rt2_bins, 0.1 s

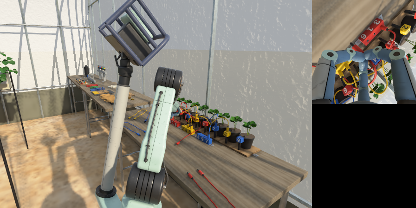R 445 472 112, 45 39 -80, 77 29 57, 0, tips 0 -7 131, 9 3 134, -8 3 134. Base. Camera -275 -479 561, 50 81 -30, 85 -52 -1

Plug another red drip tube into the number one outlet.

0 139 142 128 128 117 134 226 128 128 128 128 128 128 128 128 128 128 128 128
